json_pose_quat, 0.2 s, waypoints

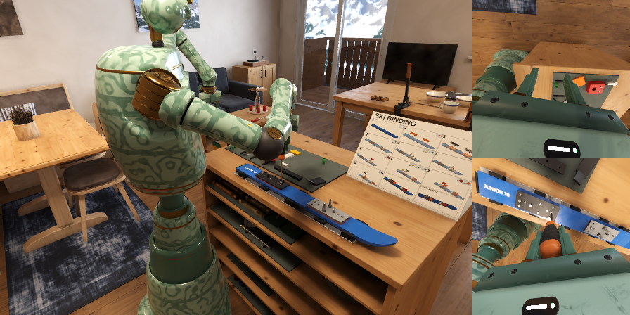R 437 -33 208, 1 1 -100, 90 -44 0, 29. L 210 522 184, 0 0 -100, 94 34 0, 50. Base. Camera 141 -987 653, 11 89 -44, 99 -15 -4
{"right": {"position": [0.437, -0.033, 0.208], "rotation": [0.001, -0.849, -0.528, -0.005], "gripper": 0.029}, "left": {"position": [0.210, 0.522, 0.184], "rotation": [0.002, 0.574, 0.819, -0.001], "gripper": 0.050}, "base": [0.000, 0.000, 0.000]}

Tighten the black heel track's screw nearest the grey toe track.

{"right": {"position": [0.437, -0.033, 0.206], "rotation": [-0.002, -0.839, -0.544, -0.005], "gripper": 0.021}}
